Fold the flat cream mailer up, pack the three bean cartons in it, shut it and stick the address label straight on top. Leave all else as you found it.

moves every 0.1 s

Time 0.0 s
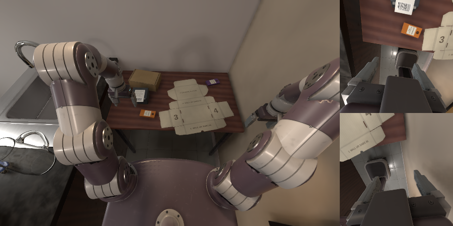C557 R610647328500600499600500496094e577541291 L443647360500600499600500495094e450545309 E503557

R499499499500500500488 L500499499
R486504498500493500500 L513505503500508500500
R466511496500481500487 L533515509500521500500
R454515495500473500500 L544521513500528500500
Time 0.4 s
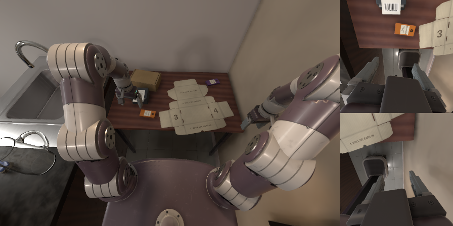C557 R600650328500600499599500514070e575541291 L452652363500600499597500475094e454547312 E503557

R451515495500472500489 L548522514500530500500
R450515495501472500500 L549522514501531499500
R450516494501472501488 L548522513501530499500
R451516494500471501500 L548522513501530499500
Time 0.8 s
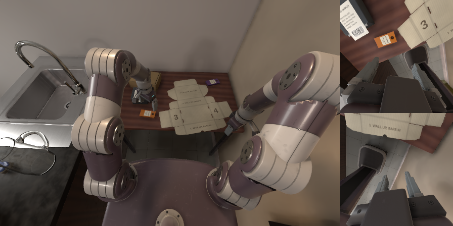C557 R578658325501600499584500555047e566540293 L473662370499600499576500435094e465555321 E503557

R450516494500471501488 L549522514501531499500
R450516495500472501500 L549522514501531499500
R450516495500472501488 L548522513500530499500
R450516494500472501500 L548522513500530499500
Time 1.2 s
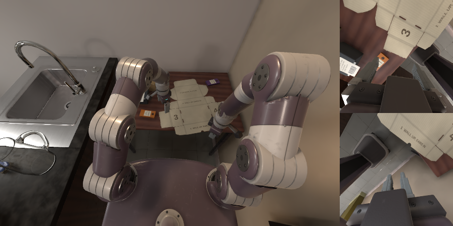C557 R557665323501600499553500585023e556543298 L495672376500600499538499407094e477566327 E503557

R450516495501471501489 L548522514501530499500
R450516495501472502500 L535516510501522499500
R449516495500472502488 L515506504501510499500
R449516495500472501500
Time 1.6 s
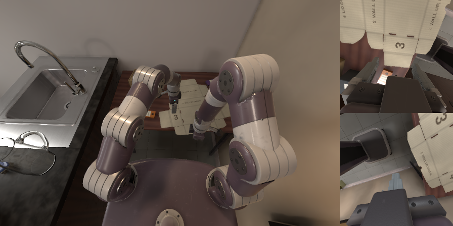C557 R535673321501600500512500599000e541548303 L507677380500600499512499401094e485577331 E503557

R449516494500472501500
R462511496500479501500
R483504498500491501500
hold
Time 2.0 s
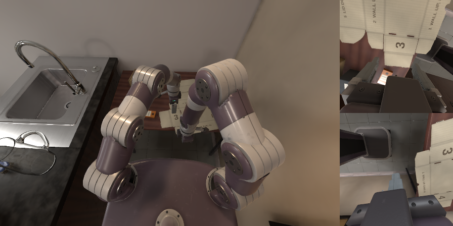C557 R523677320501600500488501599000e530552305 L507677380500600500512500401094e486576331 E503557

R500500499
hold
hold
R499499499
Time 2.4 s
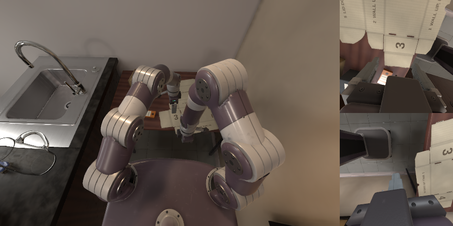C557 R523677320500600500488500599000e530552305 L507677380500600500512500401094e486576331 E503557

R499498499 L499498499
hold
hold
hold
B502496501
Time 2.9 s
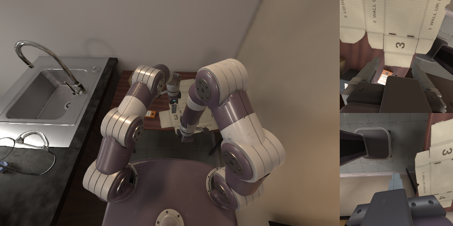C557 R523677320500600500488500599000e530552304 L507677380500600500513500401094e486576331 E503557

B506487502
B513476504
L504500500 B519465506
L505500501500500501500 B523456508
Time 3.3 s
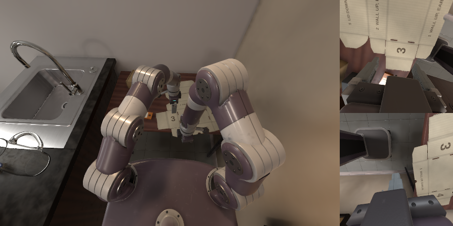C557 R524677320501600500488500599000e532552306 L508677381501600500513500401094e488576332 E503557

B526450509
B527448510
B527448510
L498499498 B525451509
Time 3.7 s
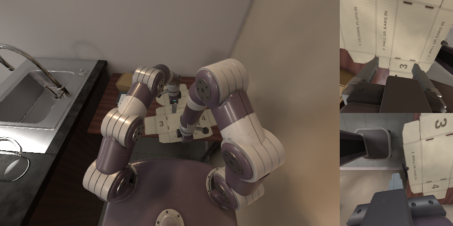C557 R522677320500600500488500599000e530552304 L507677380500600500513500401094e486576331 E503557

B522458507
B517467506
B511478504
B505490502
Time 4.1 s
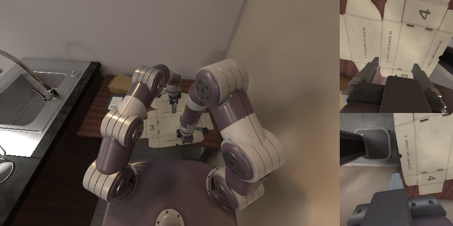C557 R521677319500600499488501599000e528552303 L506677379500600500513500401094e484576330 E503557

hold
R497499498
hold
hold
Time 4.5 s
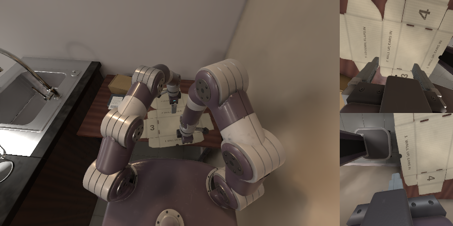C557 R523677320500600500488500599000e531552305 L507677380500600500513500401094e487576331 E503557

hold
hold
hold
hold
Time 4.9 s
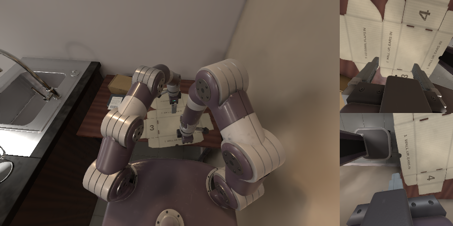C557 R522677320500600500488500599000e530552304 L507677380500600500513500401094e486576331 E503557

R499515500 L498515500
R499531500 L498532501
R498537501 L497539502
R498536501501499500500 L497538502
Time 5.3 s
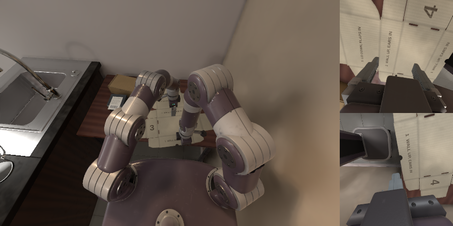C557 R522688320500600499488501599000e526562312 L506689381500600499512499401094e486585334 E503557

R498535500 L497537500501499500500
R498535499 L497535500
R499531499 L497529500
R499528500 L498523500
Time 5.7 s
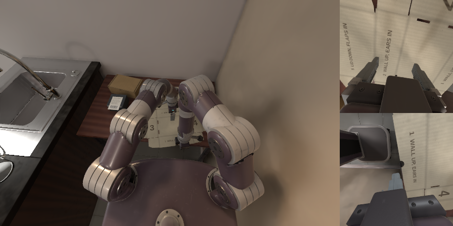C557 R521704321500600500487500599000e522577319 L505704381500600500513500401094e487597337 E503557

R500524500 L500517500
R500518499 L500512499
R500510499 L500506499
L500507499
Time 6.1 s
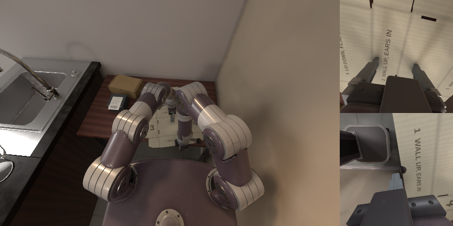C557 R521712321500600500487500599000e521585322 L505709382500600500513500401094e487601338 E503557

hold
hold
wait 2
R501499501
hold
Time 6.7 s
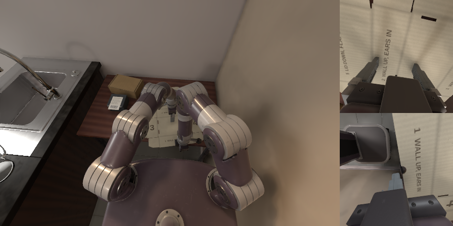C557 R521712321500600500487500599000e521585323 L505708382500600500513500401094e487602338 E503557

hold
hold
R500499504499498500500
R499499508 L500509499
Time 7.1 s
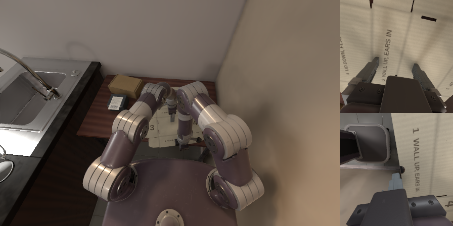C557 R521712323500600499485501599000e522585323 L505708382500600500513500401094e487602338 E503557

R499499509498498500500
R499498508498498500500 L500510499
R498494509 L500511499
R498490508
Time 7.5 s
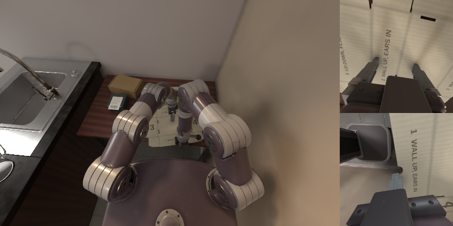C557 R521710325501600497484503599000e522584325 L505708383500600500513500401093e487602339 E503557

R498486508 L500511497
R497484508
R497483509
R497481511
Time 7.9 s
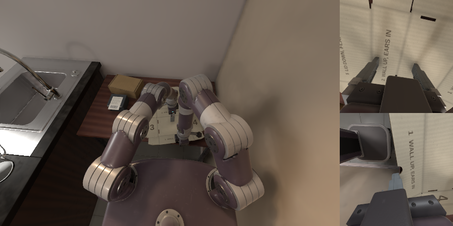C557 R521704326501600497484503599000e523578324 L505708383500600500513500401093e487602339 E503557

R497481513502499501500
R496482515
R496483518502500501500
R496486520502500501500
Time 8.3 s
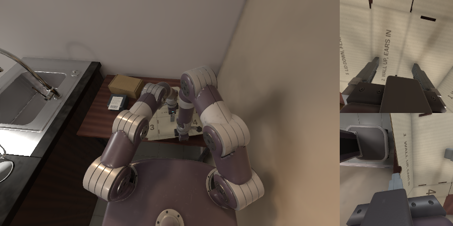C557 R520696332501600499484501599000e524571324 L505708383500600500513500401093e487602339 E503557

R496491524501501501500
R495496529501502501500
R495502534504502503500
R496507535507501503500
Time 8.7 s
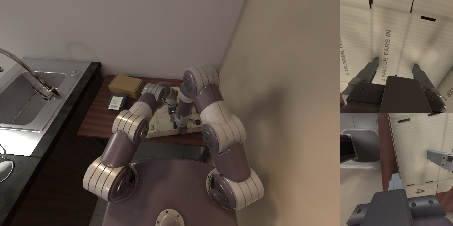C557 R518695344499600503486497599000e526570327 L505709383500600500513500401093e487602339 E503557

R496512532508500503500
R497517526507500503500
R498518518505500502500
R499516510
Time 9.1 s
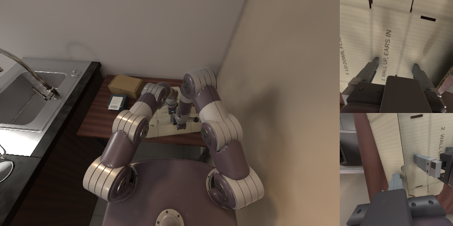C557 R517700354496599511486488598000e526577330 L505709383500600500513500401093e487602339 E503557

R499516507
R499518508
R500516506
R500514504
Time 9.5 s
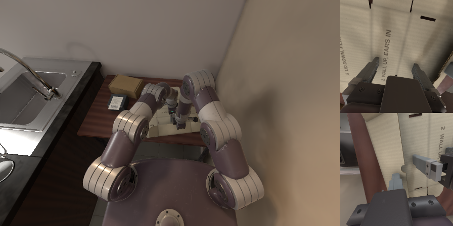C556 R517702356496599512487488598000e526579332 L505709384500600500513500401093e487603340 E503557

hold
hold
hold
hold
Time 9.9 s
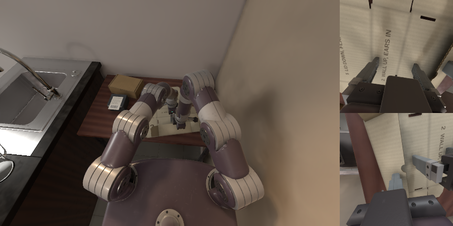C557 R517703356496599512487487598000e526580332 L505708383500600500513500401093e487602339 E503557

hold
hold
hold
hold
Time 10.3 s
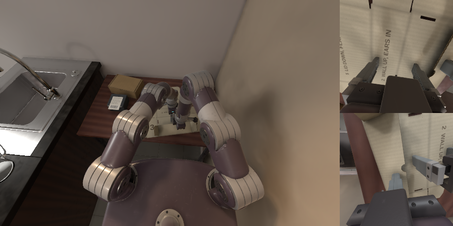C557 R517704356496599512487487598000e526581332 L505708383500600500513500401093e487602339 E503557

hold
hold
hold
hold
hold
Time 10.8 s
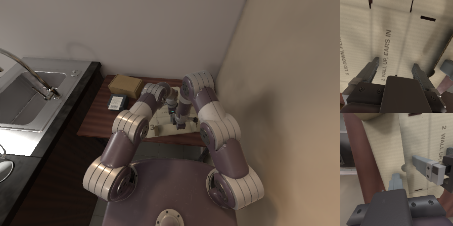C557 R517704356496599512487487598000e526581332 L505708383500600500513500401093e487602339 E503557

hold
hold
hold
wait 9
R501503498498500499500
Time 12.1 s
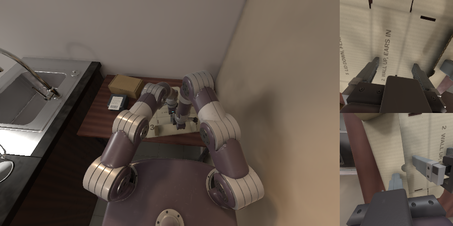C557 R517704356496599512487487598000e526581332 L505708383500600500513500401093e487602339 E503557

R503489489493500497500
R505475477489500496500
R510477467491500497500
R515487463496500499520
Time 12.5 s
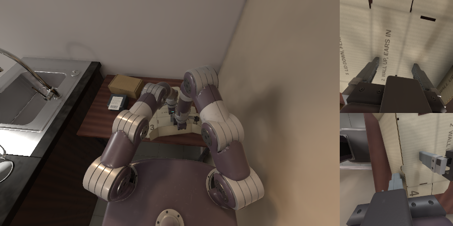C557 R519696347500600501486499599000e527573328 L505708383500600500513500401093e487602338 E503557

R521499463
R525507466
R517506480
R506502494
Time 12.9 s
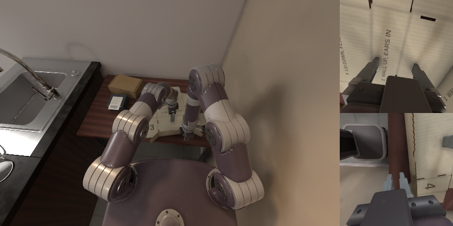C557 R528697334500600501486499599020e530571328 L505708383500600500513500401093e487602338 E503557

hold
hold
R500500500
R500500500
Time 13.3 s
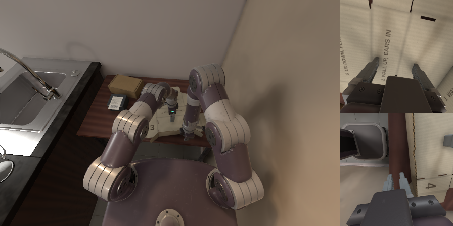C557 R528697334500600500486500599020e530571328 L505708383500600500513500401093e487602338 E503557

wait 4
R500501500
hold
hold
hold
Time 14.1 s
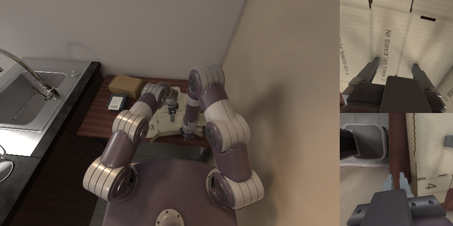C557 R528698334500600500486500599020e530571328 L505708383500600500513500401093e487602338 E503557

R510506496500500500515 L499500494
R521512492500500500530 L497490488
R525513490 L495488471
R523512488501500500506 L492493454
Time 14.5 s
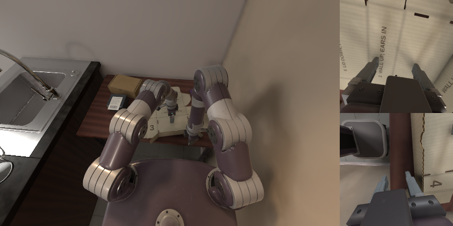C557 R535702330500600500486500599050e535575329 L503706375500600500513500401094e487594334 E503557

R520510491502500499500 L491499450
R518508495504500499500 L492504456
R517507500506500500500 L495510473
R516505503506500500500 L498513489
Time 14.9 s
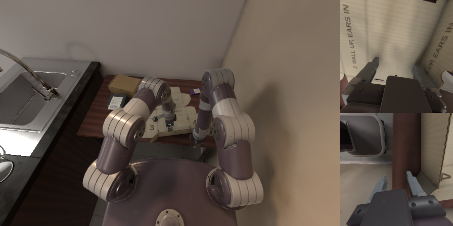C557 R543706329499600505486495599056e543580334 L501708359500600501513501401094e488588331 E503557

R516502509 L500509496
R517501516
R513500522501500499500
R508500525
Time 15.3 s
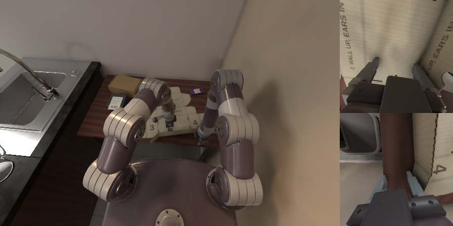C557 R550707336500600509486491599056e550581334 L501709358500600500513500401093e488589332 E503557

R501499525500500500500
R495499525499500500500
R488499523498500500500
R482499518496500500500
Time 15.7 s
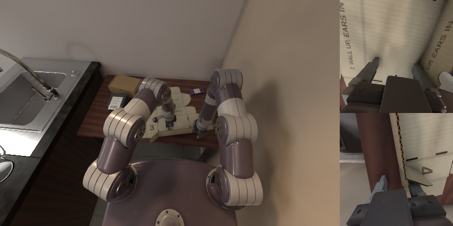C557 R548707346500600507486493599056e549581335 L501708358500600500513500401093e488588332 E503557

R477498512496500500500
R475498507496500500500
R475499498497500500500
R477499491499500500500
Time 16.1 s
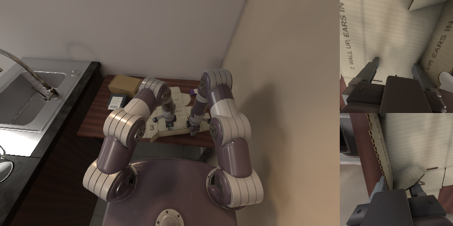C557 R538706349500600501486499599056e540581335 L501708358500600500513500401093e488588331 E503557

R486499492
hold
hold
R500500500499500500460
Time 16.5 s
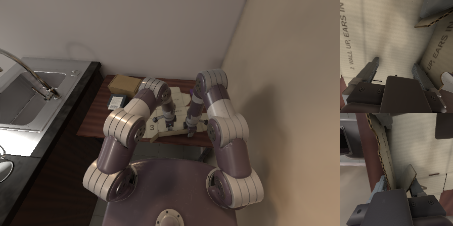C557 R534706348500600501486499599056e537581334 L501708358500600500513500401093e489588331 E503557

R500500499499500500460
R500499499500500500460 L500507498
R500499499500500500477
hold
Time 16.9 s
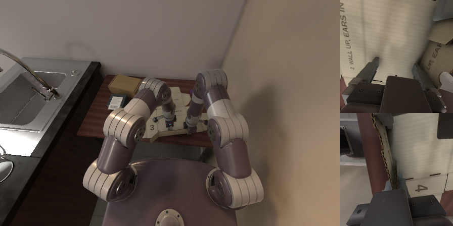C557 R534706347500600500487500599011e537581334 L501708359500600500513500401093e488589332 E503557

hold
hold
hold
L498481501
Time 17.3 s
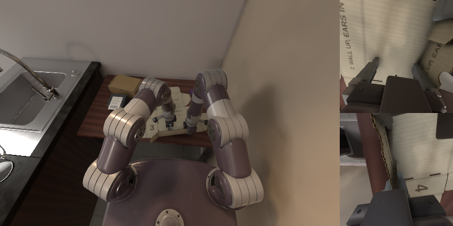C557 R534706347500600499487501599011e537581334 L500708358500600499513499401094e488589332 E503557

R500499501 L496454503
L494442501
L492448490500500500482
L492468468
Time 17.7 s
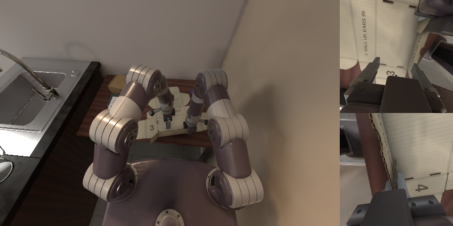C557 R534706347500600500486500599011e537581333 L498686355500600501514501401076e484570324 E503557

L491489448500500500472
L491499439
L490504439499500500495
L489518449
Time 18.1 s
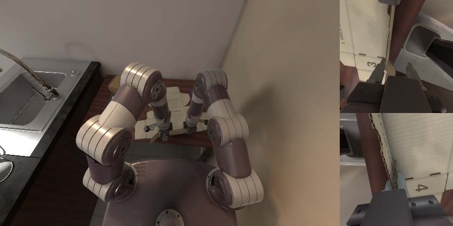C557 R534706347500600500486500599011e537581334 L494687330500600501514501401056e485562315 E503557

L487532462
L484540474
Re500501501 L482540485e499538514
L478527496
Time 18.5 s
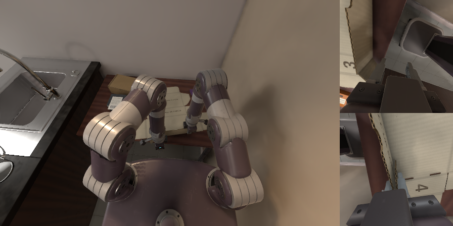C557 R534706347500600500486500599011e537581334 L486704321500600500514500401056e487576319 E503557

L475512504
L475504512
L478500519
L485499524
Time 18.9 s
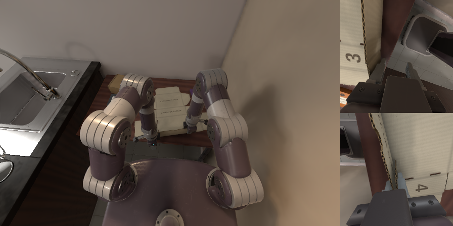C557 R534706347500600500487500599011e537581334 L476706327500600500514500401056e477579325 E503557

L492499526
L501499527
L510499527
L518499522
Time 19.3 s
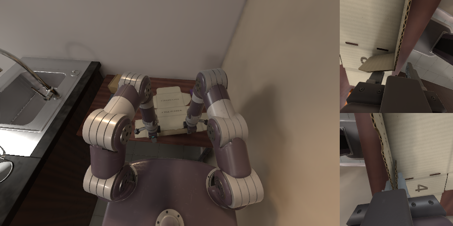C557 R534706347500600500488500599011e537581334 L478706339500600500514500401056e475580328 E503557

L524499516
L527499506
L526499498501500500460
L516499497501500500460
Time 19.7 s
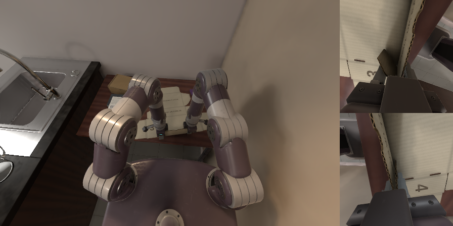C557 R534706347500600500486500599011e537581334 L489706342500600500514500401029e482581327 E503557

L505499498500500500460
L501499499500500499483
hold
hold
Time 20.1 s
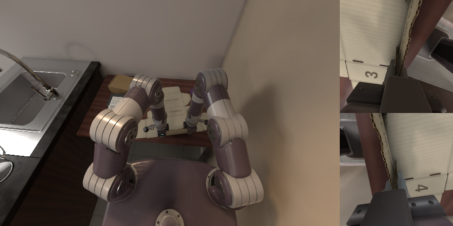C557 R534706347500600500487500599011e537580334 L489706341500600500514500401011e483581326 E503557

hold
hold
R499499502500499500525 L500499503500501500525
R499499506500499500540 L499498507500501500540
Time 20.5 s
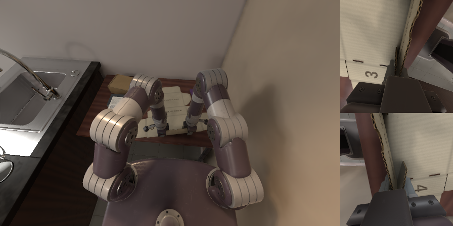C557 R534706348500600500486500599047e537581334 L489705343500600500514500401028e483581327 E503557

R499499510501500500534 L498499510500500500540
R499499513501500500540 L497499511500500500540
R500499513500500500528 L496499512501501500540
R502499511 L495499510501500500512
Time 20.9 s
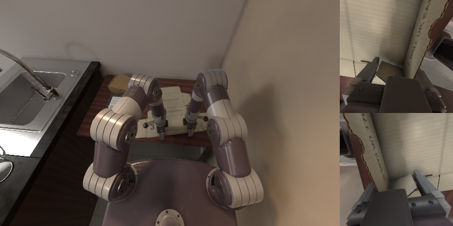C557 R534706354500600500487500599094e538582334 L488705348500600500514500401094e481581328 E503557

R505499507 L493500505500500500500
R511499503 L488499501
R526499504 L474498497
R538498507500501499484 L461498496500498500484
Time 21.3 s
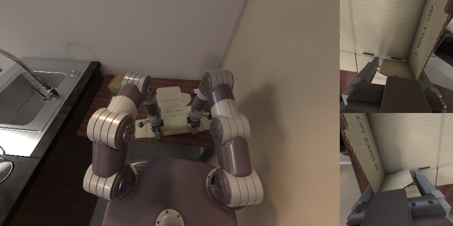C557 R542706357500600500487500599091e543582335 L479705348500600500514500401094e476581330 E503557

R534497513500510499500 L463497504500490500500
R525496521500519500481 L470496514500481500476
R517496526500525500500 L476496521500474500500
R512496527500528500485 L481496523500471501486
